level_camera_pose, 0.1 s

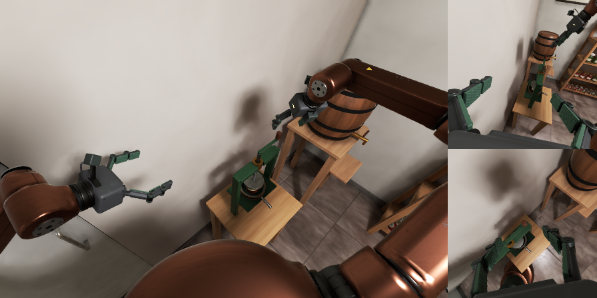R 252 528 573, -9 91 39, 98 2 18, 100. L -209 489 336, 53 47 70, 76 11 -65, 138. Camera 1863, 0 77 64, 100 0 0
R563632393491591539598502518100 L448622334553547570576511435138

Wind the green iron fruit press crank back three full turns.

R563641399496594535599500512100 L448622334553547570575511435138
